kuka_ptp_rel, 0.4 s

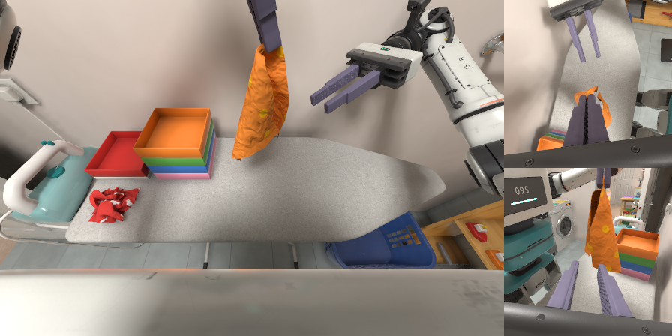R joints 69 36 -44 61 -47 111 114, 466 -153 1129, -45 83 -34, 89 42 -17, 33. L joints 105 12 -55 82 -81 107 -173, 438 -26 1251, 13 -35 -93, -94 -34 0, 2. Torso joints 385. Base. Head 0 55. Camera 142 0 1343, 57 0 -82, 0 -100 0

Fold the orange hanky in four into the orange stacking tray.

L: GRIP(0.0)
